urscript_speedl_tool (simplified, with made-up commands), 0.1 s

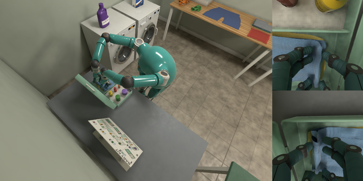R -341 1115 753, -4 98 -17, 62 16 77, 18, tips 0 -18 145, 12 17 147, -12 17 146. L -269 1114 692, -15 98 -9, -63 -16 -76, 18, tips 0 18 145, 12 -17 146, -12 -17 146. Base. Camera 1967, 4 86 51, 100 -5 0

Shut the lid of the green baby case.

right: speedl(in_tool([-0.001, 0.002, -0.115, -0.08, 0.02, 0.00]), a=5)
right: rq_move(202)
right: set_thumb([0.000, -0.027, 0.001])
right: set_index([0.000, 0.021, -0.001])
right: set_middle([0.000, 0.025, 0.000])
left: speedl(in_tool([-0.001, 0.000, -0.116, 0.10, 0.02, 0.00]), a=5)
left: rq_move(200)
left: set_thumb([0.000, 0.024, -0.001])
left: set_index([0.000, -0.027, -0.001])
left: set_middle([0.000, -0.027, -0.001])
set_base([0.000, 0.000, 0.00])
